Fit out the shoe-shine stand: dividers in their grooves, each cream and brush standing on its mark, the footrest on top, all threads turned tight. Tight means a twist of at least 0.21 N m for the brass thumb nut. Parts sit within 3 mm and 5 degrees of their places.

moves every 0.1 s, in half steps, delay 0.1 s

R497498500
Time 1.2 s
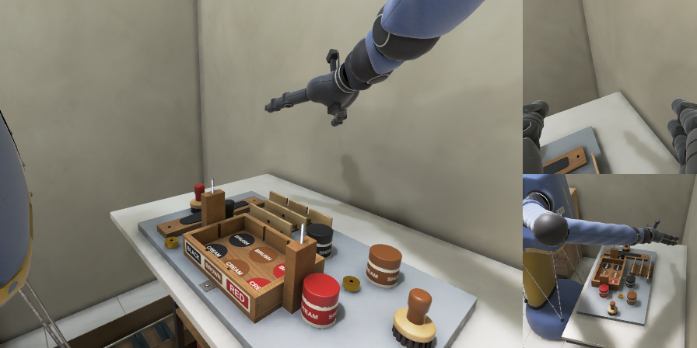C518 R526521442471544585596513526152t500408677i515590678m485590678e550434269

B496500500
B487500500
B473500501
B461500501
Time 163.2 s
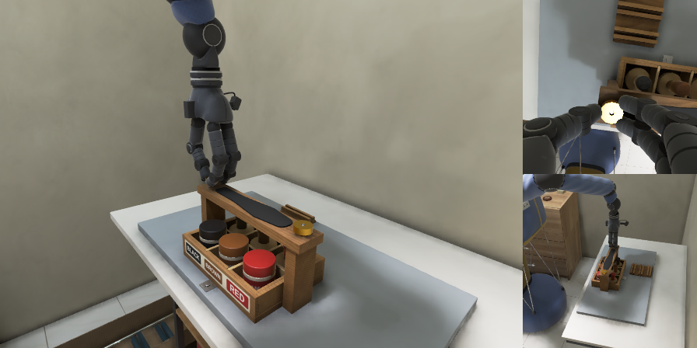C518 R473550398502600500557499418019t500478676i515520678m485519678e490416300

R498498501500602500500e517530503
R498498501502602499500
R498498501502602499500
R498498501500604500500e514530502
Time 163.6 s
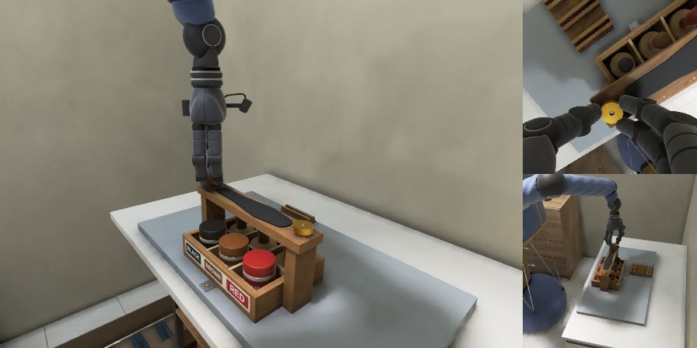C518 R473550398503600500486500401019t500478677i515520678m485519678e493422300

R500500500500604500500
R500498500500604500500
R499498498500604500500e514532499
R499500498500602500500
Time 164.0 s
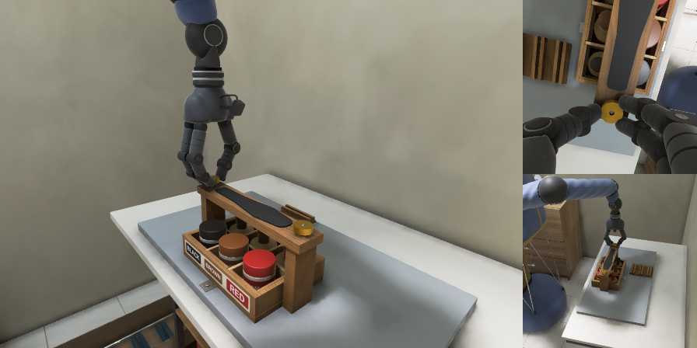C518 R473550398502600498421500438019t500478677i515520678m485519677e496428299

R499498498500600500500e513528498
R499500498500600500500
R496500498500598500500e514528495
R498498497501598502500t500512495i500492497m500492498
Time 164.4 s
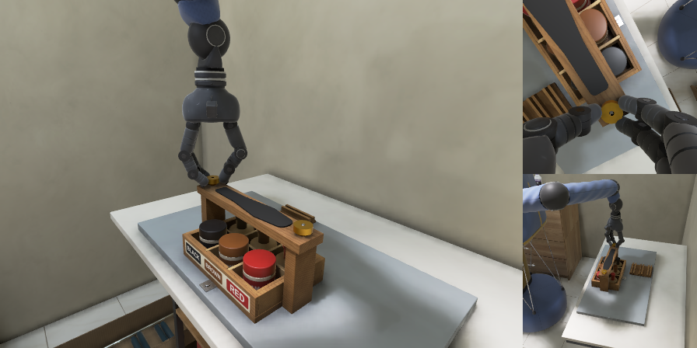C518 R474550398501600498400501507019t500478677i515520678m485518677e499433299

R496498498501598502500
R496498498500600500500e512528493
R494498499500598500500
R494498499500600500500
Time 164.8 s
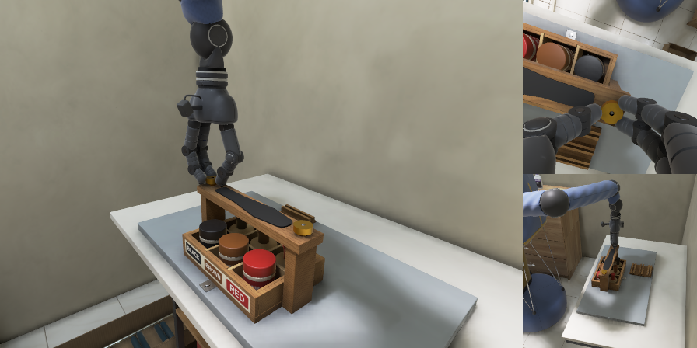C518 R474550398499600499430500571019t500478676i515520678m485519678e501439297

R494498499501598502500e511526492
R494498499501594502500
R494498499500592500500e502502496
R496498501498592501500e496488498
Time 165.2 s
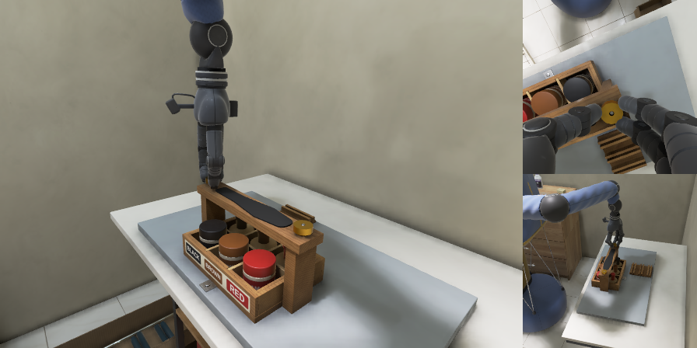C518 R473550397499600500492500600019t500478676i515520678m485519678e503442295

R494496502500590500500
R496498501500582500500e498490497
R496498501501570502500e484454499
R496496501500548500500e481450501
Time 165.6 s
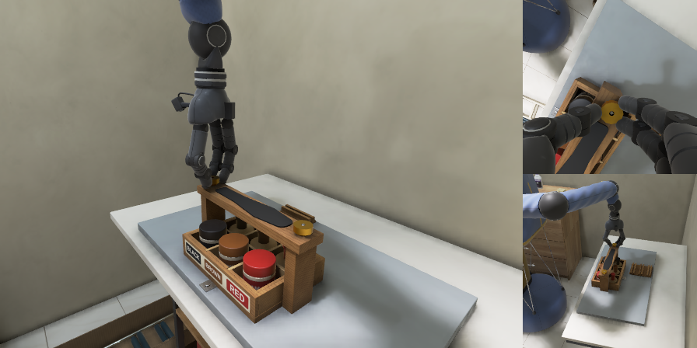C518 R473550397499600501550500587019t500478676i515520678m485519678e501436295

R496496501500522500500
hold
hold
Rt500508497i500495498m500493498
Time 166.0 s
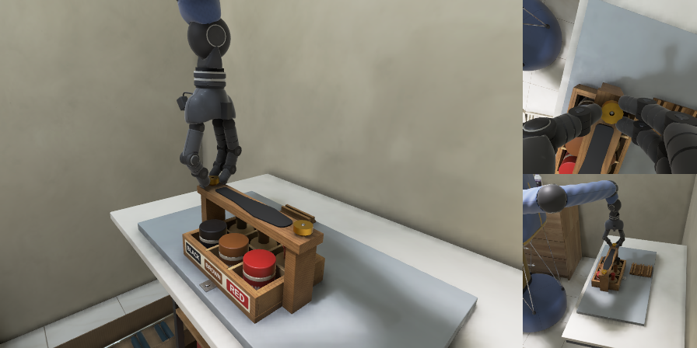C518 R473550397499600501558500581019t500478676i515520678m485519678e500433295

R498498501t500502499i500498499m500498499
Rt500499500i500501500m500501500
Rt500498500i500502500m500503500
Rt500497500i500503500m500504500
Rt500497500i500504500m500504500
hold
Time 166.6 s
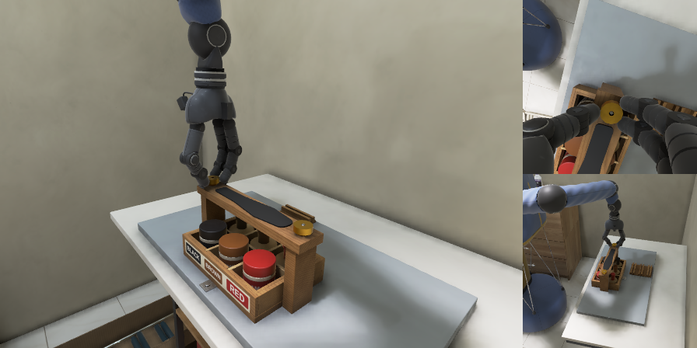C518 R473550397499600501558500582025t500475676i515523678m485522678e500433295

Rm500503500
hold
hold
R497496500500494500500t500499500
R498494501499472498500e495488506
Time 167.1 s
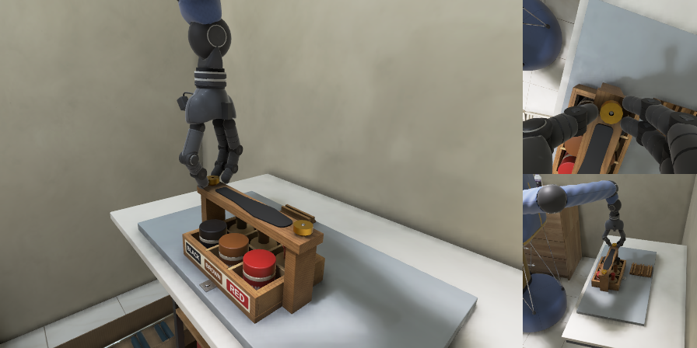C518 R473550397499600501557500582030t500473676i515526678m485526678e500433295

R498494501498444497500
R497494502498420497500e487476509
R497498500499406498500
R500498500500400500500e488476504
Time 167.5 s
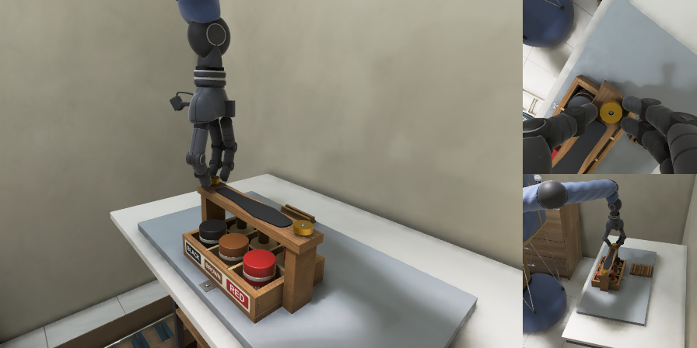C518 R473549398500600499516501599031t500472676i515526678m485526678e497428297

R500496500500398500500
R498496501500398500500
R497498502500398500500e484476509
R498498501499400498500
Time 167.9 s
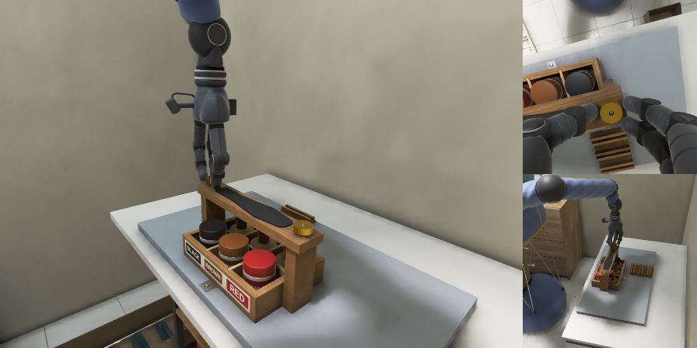C518 R473550397499600499444501583031t500472676i515526678m485526678e494422298

R497496500499400498500
R498498501500398500500e485474506
R498498501500400500500
R497498502500400500500e483474510
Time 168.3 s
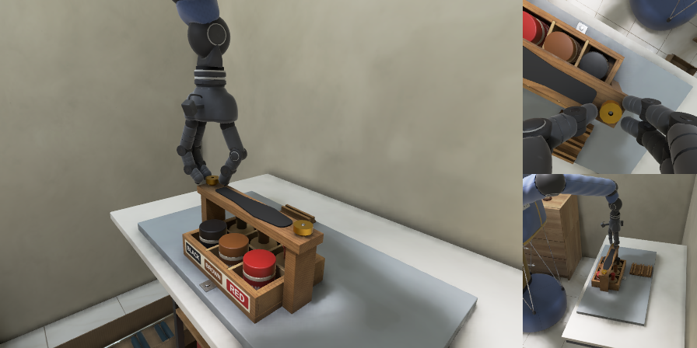C518 R474550398500600498403500523031t500472676i515526678m485526678e490416300

R497496502500400500500
R497496502500400500500e480474510
R497496502500400500500
R496496501500400500500e477472509
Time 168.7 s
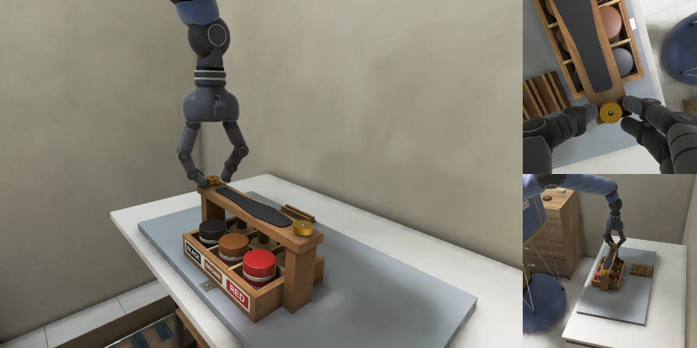C518 R474550398501600499413500451031t500472676i515526678m485526678e485410302

R496496501502400499500
R496496501500398500500e477472509
R497498500500400500500
R496496501500400500500e475474513
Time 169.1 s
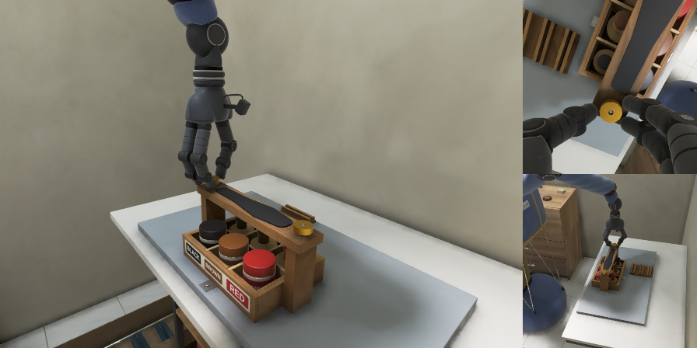C518 R473549398501600499469499405031t500472676i515526678m485526678e480403304

R494498499500400500500
R496496501500398500500e472472516
R497498500500400500500
R497496500500400500500
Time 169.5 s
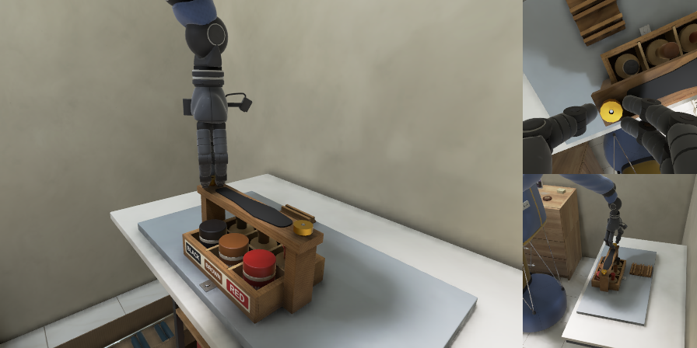C518 R473549398501600499541499409031t500472676i515526678m485526678e473397307

R496498498500398500500e469476515
R499498498500396500500
R497498500500408500500e500502503
R497500500500428500500e538532484
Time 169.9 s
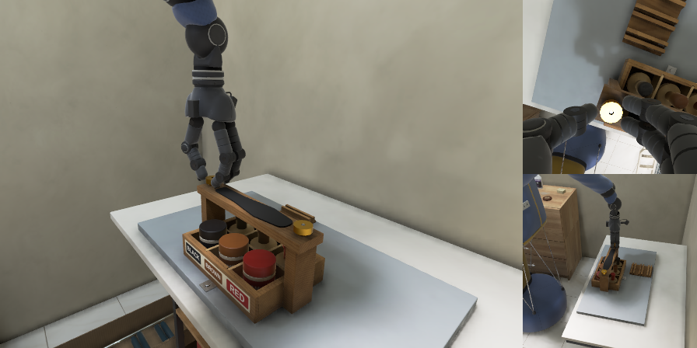C518 R473549398501600499592499461031t500472676i515526678m485526678e468393310

R499500498500458500500e538532484
R499500498500484500500
hold
hold
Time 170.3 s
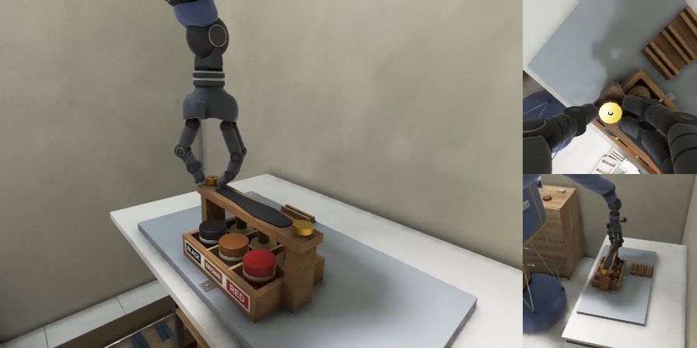C518 R473550398500600500599500487031t500472676i515526678m485526678e473396307

hold
hold
hold
R499498498
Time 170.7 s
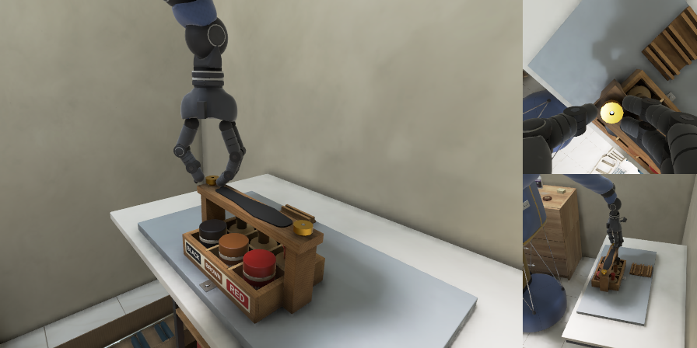C518 R473550398500600500599500486031t500472676i515526678m485526678e473396307

hold
hold
hold
Rt500504500i500495500m500495500e512512499
R497498502e518520494
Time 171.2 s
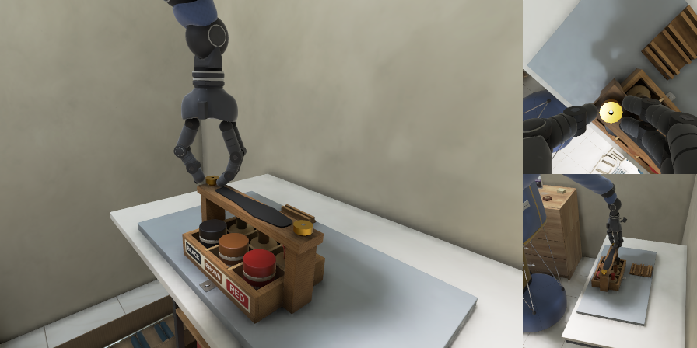C518 R473550397500600500599500486031t500473676i515526678m485526678e473397307

Rt500504500i500495500m500495500e522524493
Rt500504500i500495500m500495500e522522493
Rt500499500i500501500m500495500e521520492
Rt500499500i500501500m500499500e520522493
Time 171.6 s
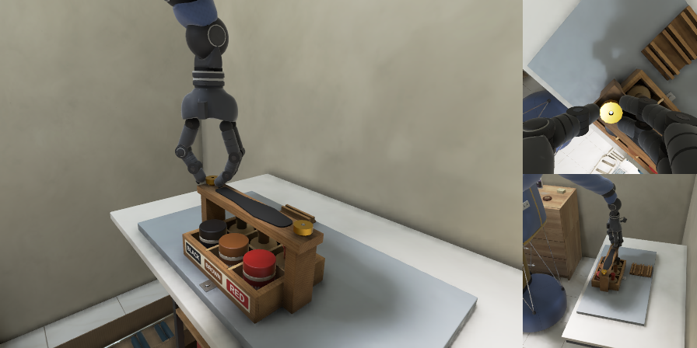C518 R473550398500600500599500486022t500476677i515521678m485520678e477400305

Rt500504499i500496499m500497499
R498498501500504500500t500509498i500492498m500494498
R498496501500526500500t500506498i500495498m500496498
R497496500500552500500t500506498i500495498m500495498
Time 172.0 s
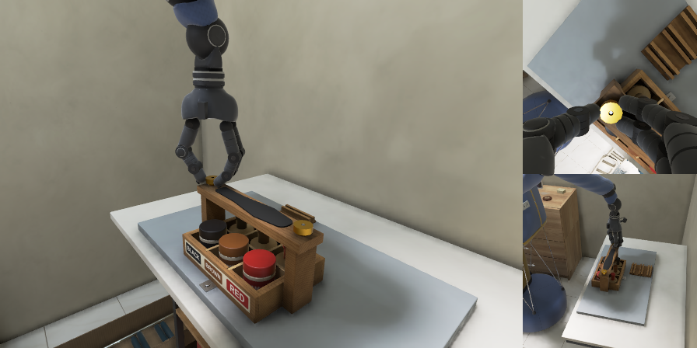C518 R473550398500600500599500483020t500477677i515520678m485519678e479403304

R498498501500576500500t500507497i500495498
R498496501500594500500t500509497i500493498m500493498e525530494
R498496501499602498500t500510496m500493497
R498496501499602498500t500512496i500492498m500492497
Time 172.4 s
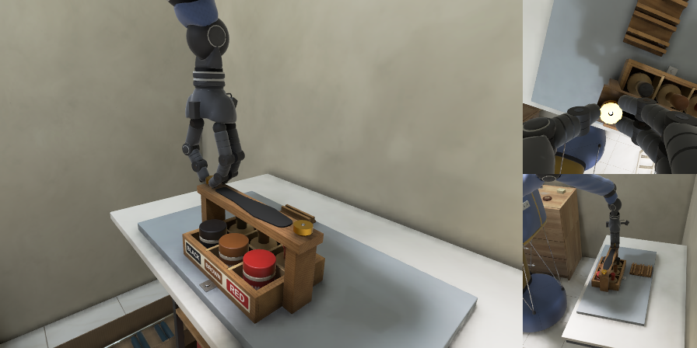C518 R473550398500600500572500431020t500477676i515520678m485518678e484408302

R498498501500602500500e526534491
R500496500502604499500
R499496498500604500500
R499498498500602500500e521532495
